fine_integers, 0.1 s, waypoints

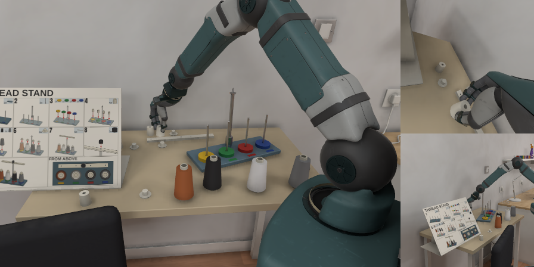R 690 -148 880, 1 0 -100, 97 -25 1, 20, tips 15 28 125, 24 62 125, 7 63 125. Base. Camera 22 497 1309, 54 -72 -44, -79 -61 3
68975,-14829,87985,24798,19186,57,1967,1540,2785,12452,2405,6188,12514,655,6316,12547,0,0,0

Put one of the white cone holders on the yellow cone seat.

60816,-17366,93985,25567,18267,-76,548,1542,3570,12258,2303,5888,12427,645,6017,12458,51,-1,1
